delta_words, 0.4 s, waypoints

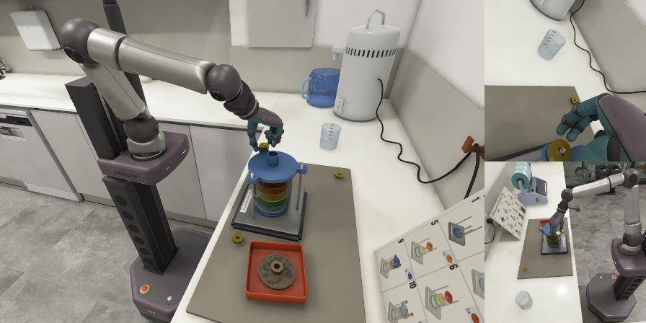R 47 365 605, 2 100 1, 87 -2 50, 38, tips 15 20 124, 24 73 125, 6 74 125, -10 40 66, -21 40 59. Base. Camera 567, -3 57 82, 100 5 0

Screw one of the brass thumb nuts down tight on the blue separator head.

R right 0 tipaway 0 close 15t500507500i500491500m500491500r500501500l500500500 B500500500
